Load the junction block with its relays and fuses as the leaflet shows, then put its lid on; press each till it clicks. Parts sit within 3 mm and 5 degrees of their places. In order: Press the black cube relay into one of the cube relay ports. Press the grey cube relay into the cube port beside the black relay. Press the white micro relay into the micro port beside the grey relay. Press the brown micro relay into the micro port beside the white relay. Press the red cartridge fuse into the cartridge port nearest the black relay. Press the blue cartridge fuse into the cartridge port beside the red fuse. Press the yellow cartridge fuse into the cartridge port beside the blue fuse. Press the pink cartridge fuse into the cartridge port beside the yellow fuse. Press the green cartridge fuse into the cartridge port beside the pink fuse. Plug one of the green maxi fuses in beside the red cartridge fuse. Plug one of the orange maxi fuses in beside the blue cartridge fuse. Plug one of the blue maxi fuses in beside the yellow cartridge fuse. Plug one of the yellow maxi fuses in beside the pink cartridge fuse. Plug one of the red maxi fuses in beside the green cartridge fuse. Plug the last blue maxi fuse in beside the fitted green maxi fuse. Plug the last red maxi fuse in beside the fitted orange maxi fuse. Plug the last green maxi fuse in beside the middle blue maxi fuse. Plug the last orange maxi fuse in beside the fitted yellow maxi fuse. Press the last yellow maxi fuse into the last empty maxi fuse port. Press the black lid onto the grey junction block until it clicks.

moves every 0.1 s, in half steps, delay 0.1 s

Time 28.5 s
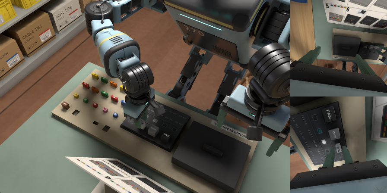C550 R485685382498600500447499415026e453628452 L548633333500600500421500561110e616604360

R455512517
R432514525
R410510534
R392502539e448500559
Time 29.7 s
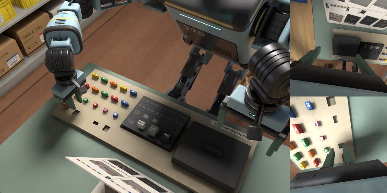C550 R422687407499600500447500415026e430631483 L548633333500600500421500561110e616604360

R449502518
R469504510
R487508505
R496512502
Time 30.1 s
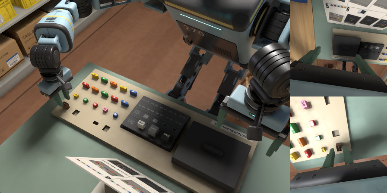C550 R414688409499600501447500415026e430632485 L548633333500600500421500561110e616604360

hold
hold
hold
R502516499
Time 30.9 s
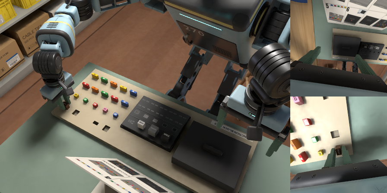C550 R414695409499600501448500415020e430635485 L548633333500600500421500561110e616604360

hold
R500500500500500500480
hold
hold
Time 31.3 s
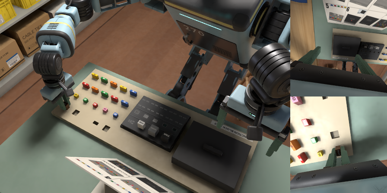C550 R414695409499600501448500415014e430635484 L548633333500600500421500561110e616604360

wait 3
R500490500
R500478500
R500466500
R503460501e500474500
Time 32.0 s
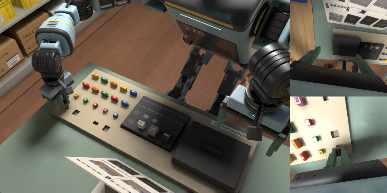C550 R414691409499600501448500415014e430633485 L548633333500600500421500561110e616604360

R510460497
R520468491
R542482485
R559494480
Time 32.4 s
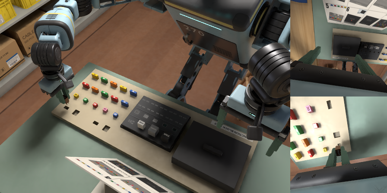C550 R419684407499600501448500415014e430629484 L548633333500600500421500561110e616604360

R579500474
R595502470
R600500467e518496461
R600500467e522490457
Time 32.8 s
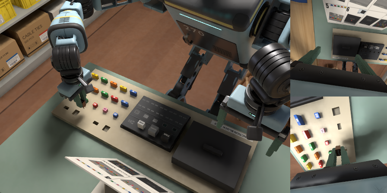C550 R439684401498600501448500415014e433629477 L548633333500600500421500561110e616604360

R600500467e526494455
R600498467e529496453
R599500468e533498451
R596500467e539498445
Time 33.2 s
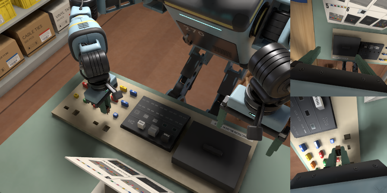C550 R461684393498600500448500415014e439628467 L548633333500600500421500561110e616604360

R583500472
R565502477
R543506486
R525510491
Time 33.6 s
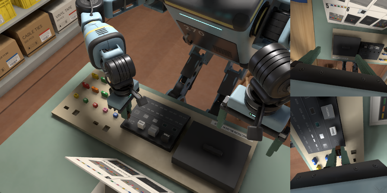C550 R475685388498600500448499415014e446629459 L548633333500600500421500561110e616604360

R512514496
R504514498
R500508500
hold
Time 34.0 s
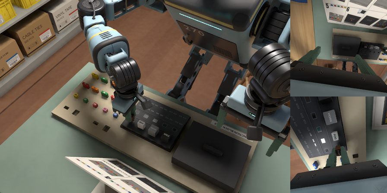C550 R477687388499600500448499415014e447630458 L548633333500600500421500561110e616604360

hold
R500502500
R498506501
R498508501
R500510500
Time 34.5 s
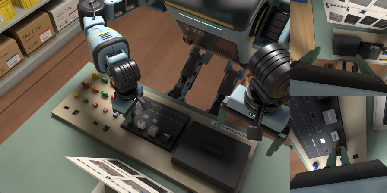C550 R477688388499600500448499415014e446631459 L548633333500600500421500561110e616604360

R500518500
R500524500
R500526500
R500530500
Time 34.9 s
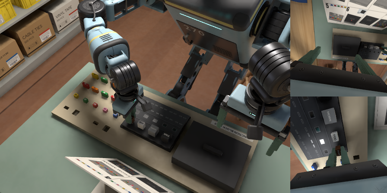C550 R477690388498600500448499415014e447632458 L548633333500600500421500561110e616604360

hold
hold
R500512500
R500504500502502499512e500494500
R500502500
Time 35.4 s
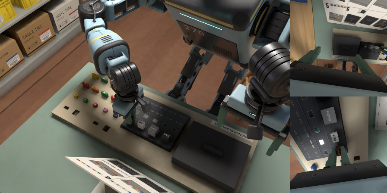C550 R477691388498600500448499415014e447632458 L548633333500600500421500561110e616604360

R500502500500500500500
hold
hold
hold
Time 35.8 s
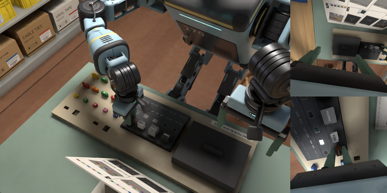C550 R477691388499600500447500415026e447632458 L548633333500600500421500561110e616604360

R500496500
R500476500
R498458501
R492470506
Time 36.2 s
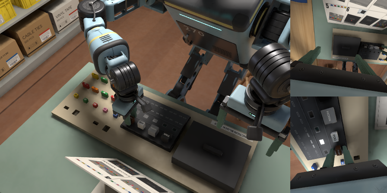C550 R476688388499600500447499415026e446629459 L548633333500600500421500561110e616604360

R483496511500498500497
R466512521
R449516532
R432516543e461500550
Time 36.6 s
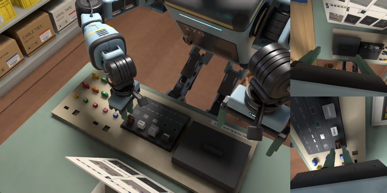C550 R471687391499600500448499415023e442630464 L548633333500600500421500561110e616604360

R420512549500502500500
R415506552
R418502550
R428500543
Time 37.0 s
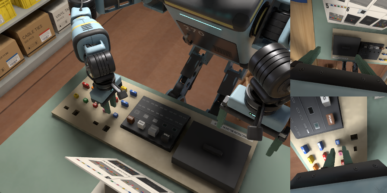C550 R454689402499600500447500415023e433631478 L548633333500600500421500561110e616604360

R444502534
R463506524
R478510514
R489514506e498498508
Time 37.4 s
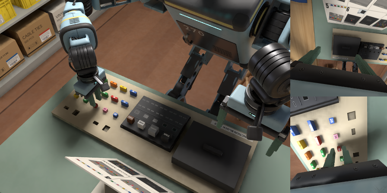C550 R443690409499600500448500415023e430632485 L548633333500600500421500561110e616604360

R496514502
hold
hold
R500500500
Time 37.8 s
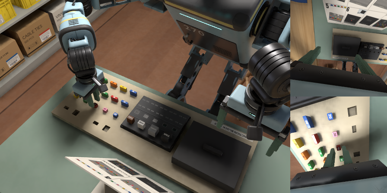C550 R442692410499600500447500415023e429632485 L548633333500600500421500561110e616604360

hold
R500502500
R500512500
R500522500500500500495
R500520500
R500512500
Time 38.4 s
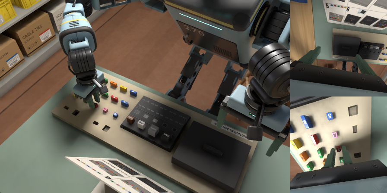C550 R442695410499600501448500415018e430634485 L548633333500600500421500561110e616604360

R500506500
hold
hold
R500500500500500500482
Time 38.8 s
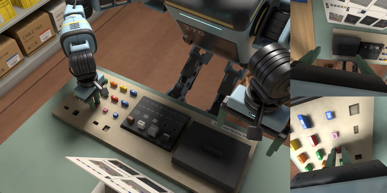C550 R442696410499600500448500415018e430634485 L548633333500600500421500561110e616604360

hold
hold
hold
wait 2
R500490500
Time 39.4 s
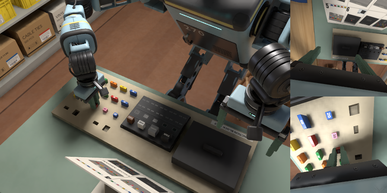C550 R442696410499600500448500415012e430634485 L548633333500600500421500561110e616604360

R500478500
R500466500
R502460499
R512460496
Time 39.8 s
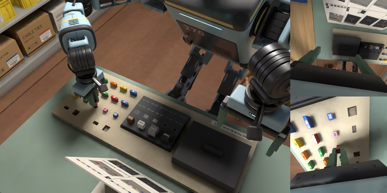C550 R442689410499600500447500415012e429631485 L548633333500600500421500561110e616604360

R526464489
R546464480
R568466471e520478457
R592476460e531476443
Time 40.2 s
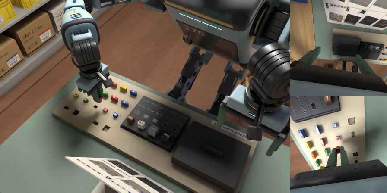C550 R452681405499600500447500415012e432627480 L548633333500600500421500561110e616604360

R607486454
R616494450
R616502450
R616500450e563496423
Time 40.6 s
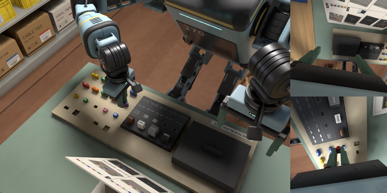C550 R476680394498600500447500415012e443626463 L548633333500600500421500561110e616604360

R614500451e570494427
R614506451e576498430
R611512453e581506434
R595520461e572510448
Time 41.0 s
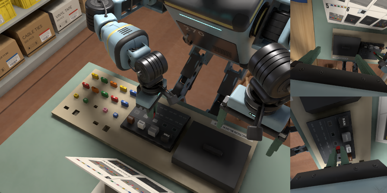C550 R501681384498600500447499415012e460626448 L548633333500600500421500561110e616604360

R574524470
R550526478
R529524487
R512520493
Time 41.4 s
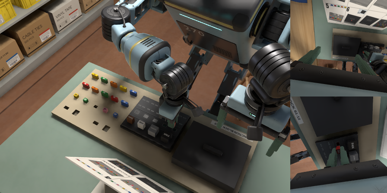C550 R513686378498600500447499415012e470629441 L548633333500600500421500561110e616604360

R504516498
hold
hold
hold
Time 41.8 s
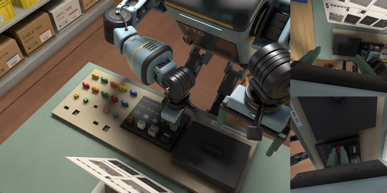C550 R514688378499600500447499415012e470630441 L548633333500600500421500561110e616604360

R500502500
R500506500
R500508500
R500510500
R498516501
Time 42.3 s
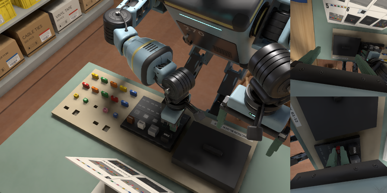C550 R514690378499600500447499415012e470631441 L548633333500600500421500561110e616604360

R498522501
R498526501
R498530501
hold
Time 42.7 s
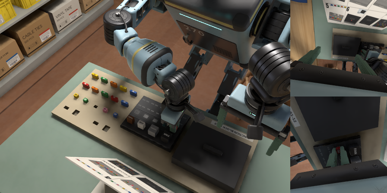C550 R514692378499600499448498415012e470632441 L548633333500600500421500561110e616604360

hold
R498512501
R498504501503500501512
hold
R500502500500500500500
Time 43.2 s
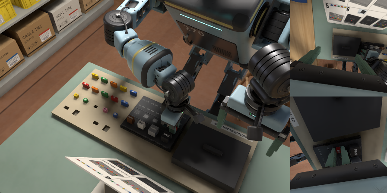C550 R514692378498600500448499415024e470632441 L548633333500600500421500561110e616604360

hold
R500496500
R500482500
R498466501
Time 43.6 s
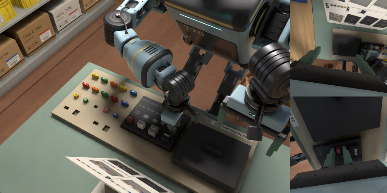C550 R514691378498600500448499415024e470632441 L548633333500600500421500561110e616604360

R491462505e490474507
R480464509498500501500e480476513
R459478513e466486521
R441492520e452490530
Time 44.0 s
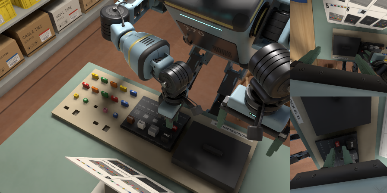C550 R509683380498600499447498415024e466627444 L548633333500600500421500561110e616604360

R420498529502500499500
R407498534
R399502536
R399502536e439498555
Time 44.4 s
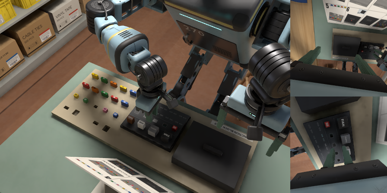C550 R490683387499600499447499415024e451627454 L548633333500600500421500561110e616604360

R399508536
R403516535
R417522531
R433522522
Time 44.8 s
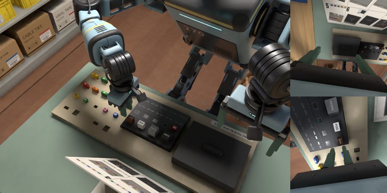C550 R469686395499600500448499415024e440629466 L548633333500600500421500561110e616604360

R456524515
R475524509e493506508
R488518504
R496512502
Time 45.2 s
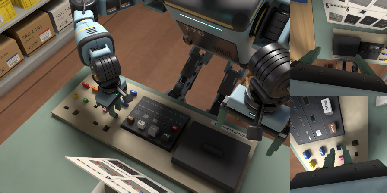C550 R462691397499600500448499415024e438631470 L548633333500600500421500561110e616604360

R500508500
hold
hold
hold
R501512502502500499500
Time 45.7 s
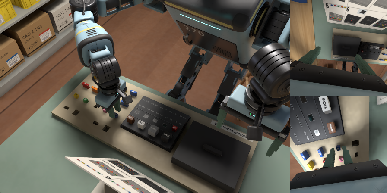C550 R462692397499600500448499415024e438632470 L548633333500600500421500561110e616604360

R501522502502500499494
R500522500
R500514500
hold
